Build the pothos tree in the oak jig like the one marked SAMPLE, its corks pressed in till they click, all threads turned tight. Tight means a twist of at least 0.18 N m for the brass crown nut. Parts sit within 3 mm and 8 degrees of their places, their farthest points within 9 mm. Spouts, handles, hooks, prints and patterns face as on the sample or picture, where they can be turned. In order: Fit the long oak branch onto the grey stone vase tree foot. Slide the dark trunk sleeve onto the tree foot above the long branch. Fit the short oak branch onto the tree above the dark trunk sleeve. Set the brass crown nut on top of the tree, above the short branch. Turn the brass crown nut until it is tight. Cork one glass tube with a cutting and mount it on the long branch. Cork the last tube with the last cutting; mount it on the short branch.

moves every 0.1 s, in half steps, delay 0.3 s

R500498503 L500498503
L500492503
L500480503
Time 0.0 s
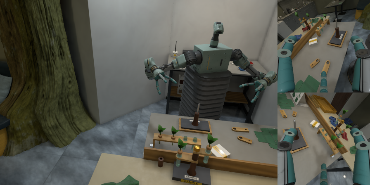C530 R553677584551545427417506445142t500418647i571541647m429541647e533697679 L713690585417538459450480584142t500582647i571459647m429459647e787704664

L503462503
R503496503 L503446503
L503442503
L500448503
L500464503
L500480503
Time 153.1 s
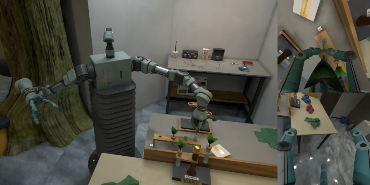C530 R363677494565545439430506429142t500418647i571541647m429541647e323697583 L598714509501600500483500401018t500518645i515492646m485492646e577656577

L497542503506500508500
L499552501
L500556503
L500552503501500501500
L501542504
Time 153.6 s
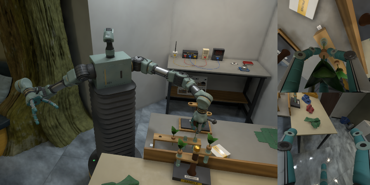C530 R363677494565545439430506429142t500418647i571541647m429541647e323697583 L597719509497600502484502401020t500518646i515492646m484491646e575658575

L501532504
L501526504
L500524503
L497522503
L499516504
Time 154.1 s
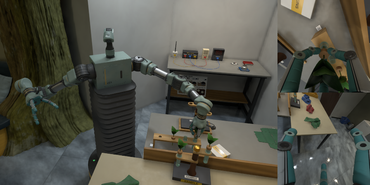C530 R363677494565545439430506429142t500418647i571541647m429541647e323697583 L598729509496600503484503401022t500519646i516492646m483491646e573664572

hold
Lt500491496i488506494m511507495
Lt500489495i487507493m513508493
Lt500488494i485508492m514509492
Li485509492m516510492
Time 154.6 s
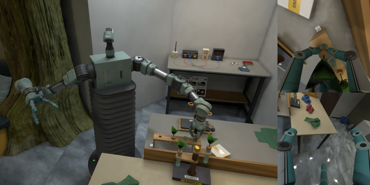C530 R362677494565545439430506429142t500418647i571541647m429541647e323697583 L597732509496600503483502401022t500519646i516492646m483491646e572666572

L500504503t500483491i479512487m522513487
L500508503t500480490i476514484m525515484
L500514503i475514484
L499520504t500481490m526515483
L500524506
L500528506
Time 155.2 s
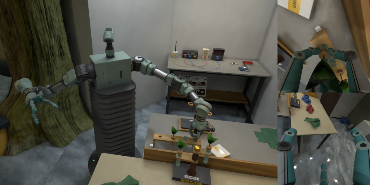C530 R362677494565545439430506429142t500418647i571541647m429541647e323697582 L597732509496600503484502401021t500518645i515491646m483491646e572666572

L500530506
L500530506
L500530506
hold
hold
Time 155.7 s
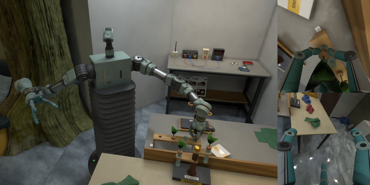C530 R362677494566545439430506429142t500418647i571541647m429541647e323697582 L597733509497600502484502401020t500517645i515491645m483490646e571667571

L501502501501500501500
L500498506
L499474504
L499446504
L499416504
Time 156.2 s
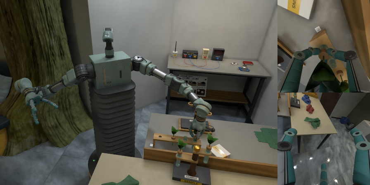C530 R362677494565545439430506429142t500418647i571541647m429541647e323697582 L597733509497600503484502401020t500517645i515491646m483490646e571667570

L499396504
L497394506
L501394507500498500500
L509394517500492500500
L518398530501482501500
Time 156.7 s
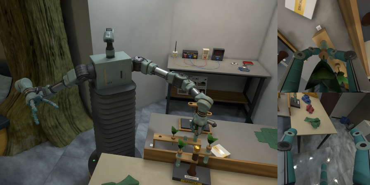C530 R363677494565545439430506429142t500418647i571541647m429541647e323697583 L598723508496600503484502401021t500518645i515491646m483490646e574660573

L528412545501470501500
L535434558501460501500
L538454561500454500500
L540468562500452500500
L538476561500450500500
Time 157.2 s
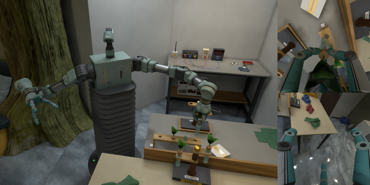C530 R363677494565545439430506429142t500418647i571541647m429541647e323697582 L600701513496600503494503400021t500518645i515491646m483490646e577648576

L538482561500450500500
L535486561500450500500
L537488562500452500500
L537490562500452500500
L537492562500452500500
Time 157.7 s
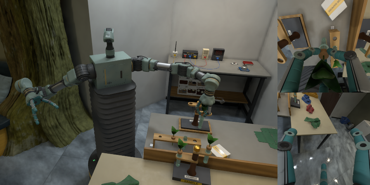C530 R363677494565545439430506429142t500418647i571541647m429541647e323697583 L608695525495600501528502404021t500518645i515491646m483490646e583645587

L538494561500452500500e516512541
L538494561503452500500
L538496561503452500500
L538496561501450499500
L537498562500450500500
